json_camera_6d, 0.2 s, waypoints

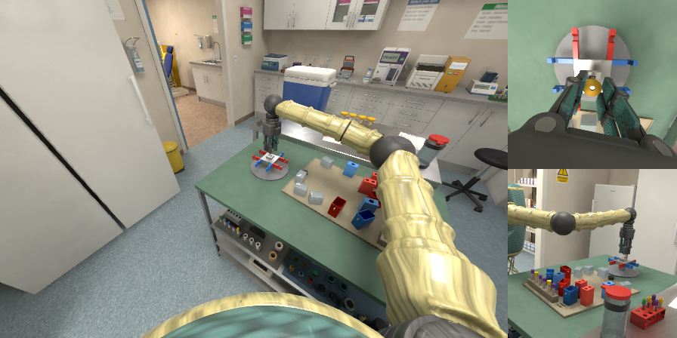R 91 -115 910, 1 77 64, 76 -42 50, 28. Base. Head -12 40. Camera 639, 0 -77 -64
{"arm": {"position": [0.091, -0.115, 0.910], "rotation": [-0.651, -0.480, 0.588, 0.759, -0.422, 0.496], "gripper": 0.028}, "base": [0.000, 0.000, 0.000], "head": [-0.201, 0.694]}

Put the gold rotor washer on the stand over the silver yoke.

{"arm": {"position": [0.091, -0.109, 0.914], "rotation": [-0.651, -0.480, 0.588, 0.759, -0.422, 0.496], "gripper": 0.023}, "base": [0.000, 0.000, 0.000], "head": [-0.199, 0.694]}
